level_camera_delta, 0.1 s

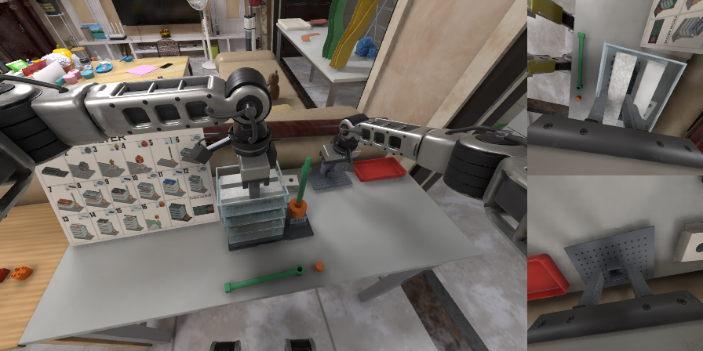R 241 510 496, -4 98 17, -98 0 -19, 44. L -23 336 267, -1 100 0, -19 0 98, 28. Base. Camera 1312, 0 74 68, 100 0 0

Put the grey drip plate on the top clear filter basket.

R500512499500500500500 L500507500500500500472 B500500500
